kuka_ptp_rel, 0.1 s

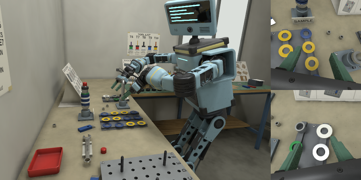R joints 100 54 -100 101 58 -33 -146, 604 -234 86, 62 35 -70, 49 -87 0, 66. L joints 93 42 -87 118 36 -70 -110, 544 128 130, 69 -17 -71, -24 -97 0, 66. Torso joints 472. Base. Camera 619 1209 463, -13 -96 -26, -99 12 4

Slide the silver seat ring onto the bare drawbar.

R: PTP_REL {A1 -1.65, A2 -0.32, A3 -0.09, A4 -1.04, A5 -1.57, A6 1.35, A7 0.53}
